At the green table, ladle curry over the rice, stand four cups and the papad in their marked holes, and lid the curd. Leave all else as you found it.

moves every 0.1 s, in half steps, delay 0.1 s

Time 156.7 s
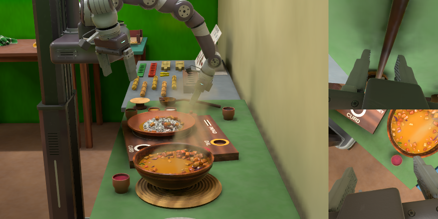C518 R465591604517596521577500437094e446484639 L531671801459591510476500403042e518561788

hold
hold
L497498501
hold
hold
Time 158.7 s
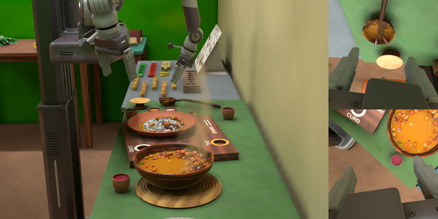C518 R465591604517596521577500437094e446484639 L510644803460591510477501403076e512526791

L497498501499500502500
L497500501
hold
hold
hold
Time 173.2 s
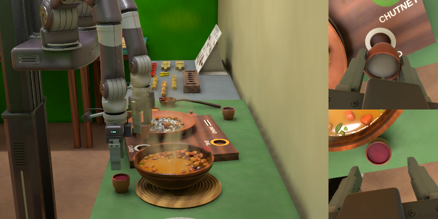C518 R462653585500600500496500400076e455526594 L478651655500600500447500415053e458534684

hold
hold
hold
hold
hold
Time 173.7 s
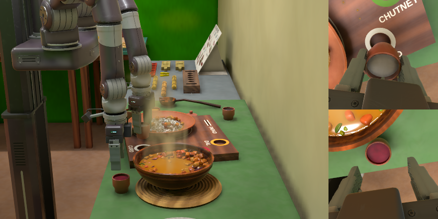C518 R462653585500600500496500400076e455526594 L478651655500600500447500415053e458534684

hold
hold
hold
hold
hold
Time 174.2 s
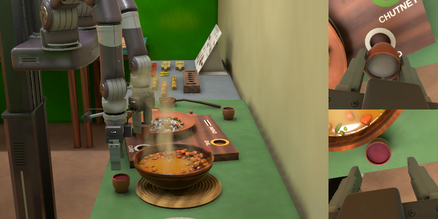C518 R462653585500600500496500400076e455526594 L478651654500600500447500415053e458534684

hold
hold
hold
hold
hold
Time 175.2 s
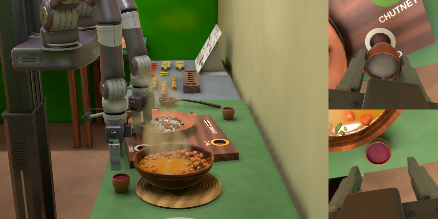C518 R462653585500600500496500400076e455526594 L478651655500600500447500415053e458534684

hold
hold
hold
hold
hold
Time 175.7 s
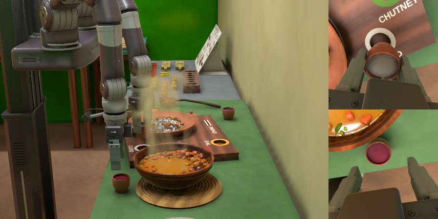C518 R462653585500600500496500400076e455526594 L478651655500600500447500415053e458534684

hold
hold
hold
hold
hold
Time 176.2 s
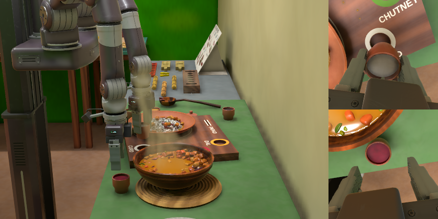C518 R462653585500600500496500400076e455526594 L478651655500600500447500415053e458534684

hold
hold
hold
hold
L499524508
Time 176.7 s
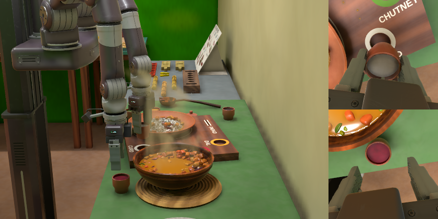C518 R462653585500600500496500400076e455526594 L478651654500600500447500415053e458534684

L501548513
L500550511
L500536506
L498528504
L497524503
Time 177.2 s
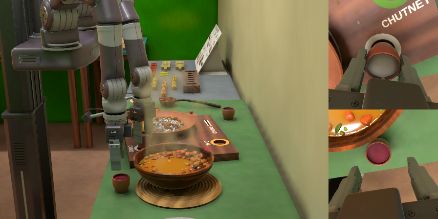C518 R462653585500600500496500400076e455526594 L479662656500600500447500415053e459542684

L497518501
L497512501500500500522
hold
hold
L499498502
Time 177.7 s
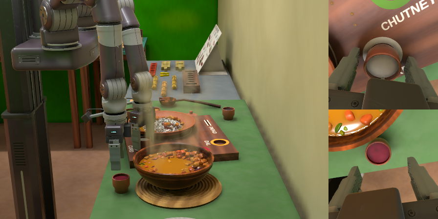C518 R462653585500600500496500400076e455526594 L478666656500600500447500415075e460547684

hold
hold
hold
hold
hold
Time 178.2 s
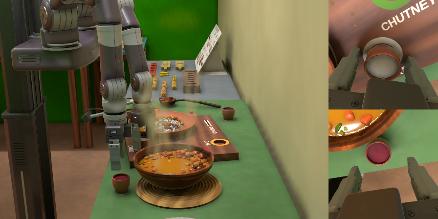C518 R462653585500600500496500400076e455526594 L479666656500600500447500415075e460547684

hold
hold
hold
hold
hold
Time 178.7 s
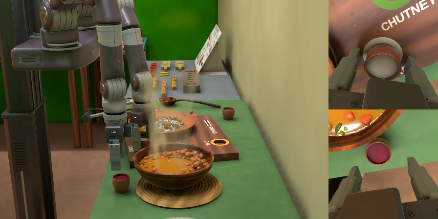C518 R462653585500600500496500400076e455526594 L479666656500600500447500415075e460547684

hold
hold
hold
hold
hold
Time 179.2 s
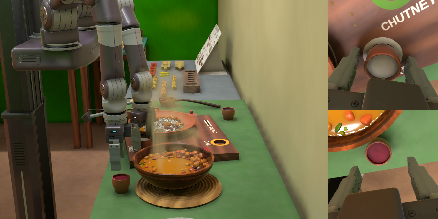C518 R462653585500600500496500400076e455526594 L479666656500600500447500415075e460547684

hold
hold
hold
hold
hold
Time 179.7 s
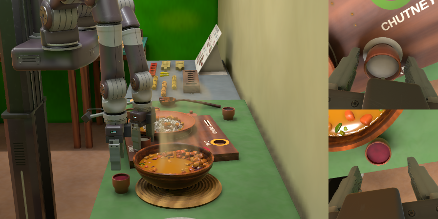C518 R462653585500600500496500400076e455526594 L479666656500600500447500415075e460547684

hold
hold
hold
hold
hold
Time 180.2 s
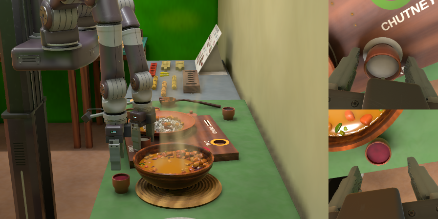C518 R462653585500600500496500400076e455526594 L479666656500600500447500415075e460547684

hold
hold
hold
hold
hold
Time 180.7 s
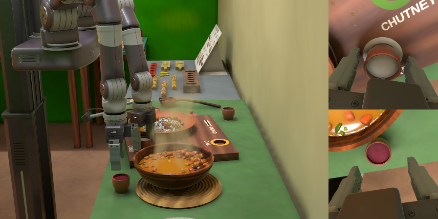C518 R462653585500600500496500400076e455526594 L479666656500600500447500415075e460547684

hold
hold
hold
hold
hold
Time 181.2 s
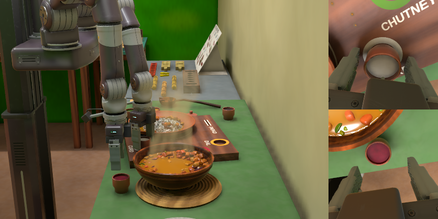C518 R462653585500600500496500400076e455526594 L479666656500600500447500415075e460547684

hold
hold
hold
hold
hold
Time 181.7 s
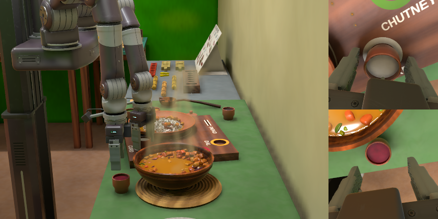C518 R462653585500600500496500400076e455526594 L479666656500600500447500415075e460547684

hold
hold
hold
hold
hold
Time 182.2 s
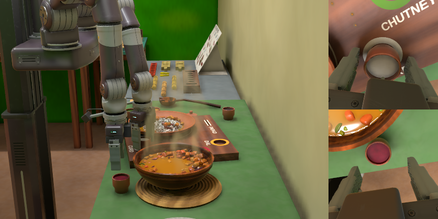C518 R462653585500600500496500400076e455526594 L479666656500600500447500415075e460547684

hold
hold
hold
hold
hold
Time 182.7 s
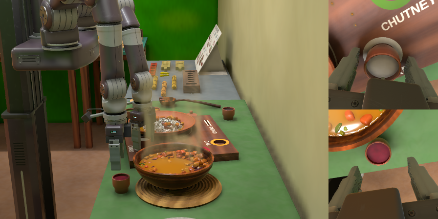C518 R462653585500600500496500400076e455526594 L479666656500600500447500415075e460547684

hold
hold
hold
hold
hold
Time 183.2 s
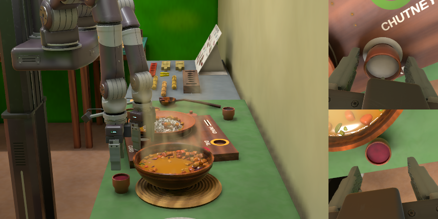C518 R462653585500600500496500400076e455526594 L479666656500600500447500415075e460547684

hold
hold
hold
hold
hold
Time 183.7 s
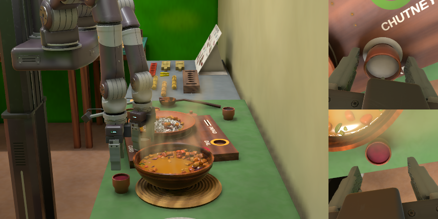C518 R462653585500600500496500400076e455526594 L479666656500600500447500415075e460547684

hold
hold
hold
hold
hold
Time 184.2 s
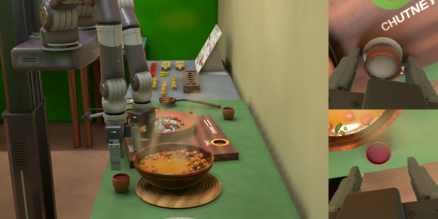C518 R462653585500600500496500400076e455526594 L479666656500600500447500415075e460547684

hold
hold
hold
hold
hold
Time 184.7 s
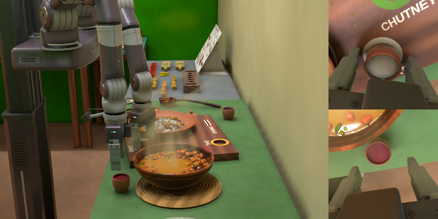C518 R462653585500600500496500400076e455526594 L479666656500600500447500415075e460547684

hold
hold
hold
hold
hold
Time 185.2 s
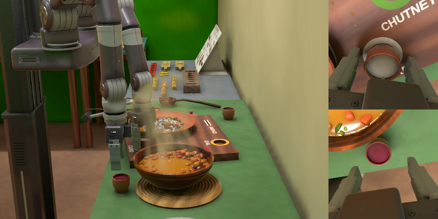C518 R462653585500600500496500400076e455526594 L479666656500600500447500415075e460547684

hold
R503526510
R507554516499500502500
R506564513
R500556504
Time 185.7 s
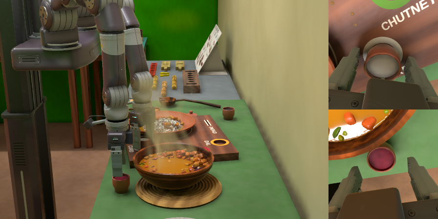C518 R463660587500600501497501400076e457531594 L478666656500600500447500415075e460547684

R497538501
R498518499
R499504502
R499500502
Re506500491
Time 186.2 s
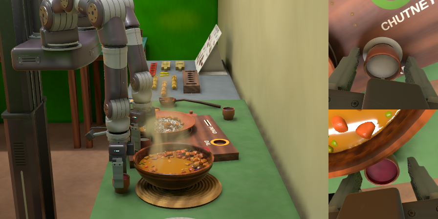C518 R463668587499600500496500400076e459540593 L478666656500600500447500415075e460547684

R499498502498500499471
hold
hold
hold
hold
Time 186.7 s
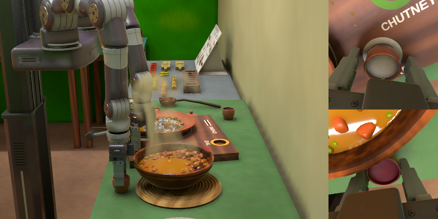C518 R463668587500600499496499400053e459540593 L479666656500600500447500415075e460547684

R497498501500500500494
hold
hold
hold
hold
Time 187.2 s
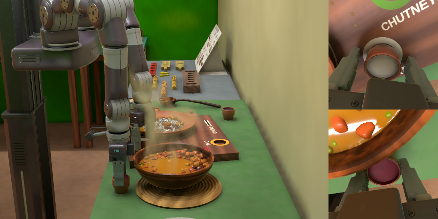C518 R463668587500600500496500400053e459540593 L479666656500600500447500415075e460547684

hold
R498496504
hold
hold
hold
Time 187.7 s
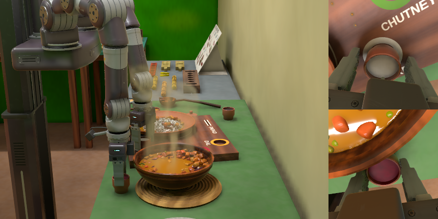C518 R463668587500600500496500400053e459540593 L479666656500600500447500415075e460547684

R499490502 L498492504
R498460504 L500456506
R498424504 L501420513498496499500
R497402503 L509420541496484498500
R498396506e478408528 L518440572495474496460e528424533
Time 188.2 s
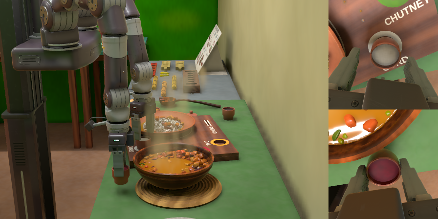C518 R463658587500600499496499400053e459532594 L479655658501600499449499414075e460538685

R507406514e484418539 L524458594495466496460
R520420521 L528464602495462496460
R541448538 L529468604495462496477
R560474554 L529468604493462495500
R572490566 L529468604494462493500
